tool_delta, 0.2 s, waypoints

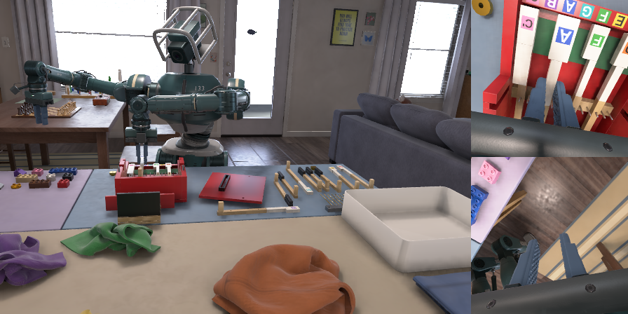R -776 331 1435, 0 100 1, -89 0 47, 28. L -329 424 1265, -1 100 -1, 98 1 20, 12. Base. Camera 507, 1 30 95, 100 -4 0

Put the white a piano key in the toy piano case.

L502501506500500501489 B500500500
